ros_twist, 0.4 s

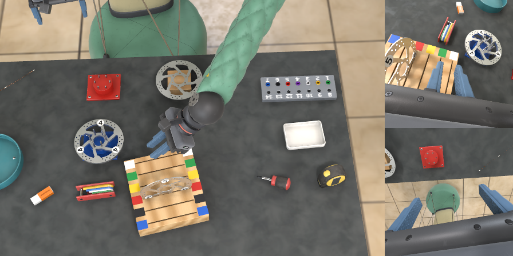R 598 -233 1083, 0 0 -100, 0 -100 0, 110. L 967 -54 933, 7 -70 -71, -99 -10 1, 22. Camera 1709 -45 2391, -47 6 -88, 18 98 -3

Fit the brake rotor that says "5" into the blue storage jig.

right_twist: {linear: {x: 0.001, y: 0.001, z: 0.000}, angular: {x: 0.00, y: 0.00, z: 0.00}}
right_gripper: {position: 0.110}
left_twist: {linear: {x: 0.142, y: 0.175, z: 0.026}, angular: {x: 0.12, y: 0.04, z: -0.10}}
left_gripper: {position: 0.022}
